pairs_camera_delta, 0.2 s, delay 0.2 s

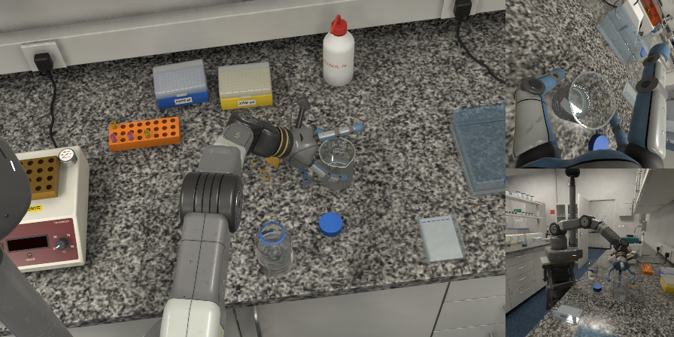R 169 -26 1454, 84 18 52, 19 80 -57, 94, tips 0 -54 123, 93 0 111, 0 53 123, -93 0 111. Camera 1283, -8 -56 -83

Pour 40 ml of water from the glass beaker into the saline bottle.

position x=+0 y=+0 z=+0 grip=-14 thumb thumb_x=+0 thumb_y=+6 thumb_z=+0 index index_x=+3 index_y=+0 index_z=-2 middle middle_x=+0 middle_y=-8 middle_z=+0 ring ring_x=-3 ring_y=+0 ring_z=-2
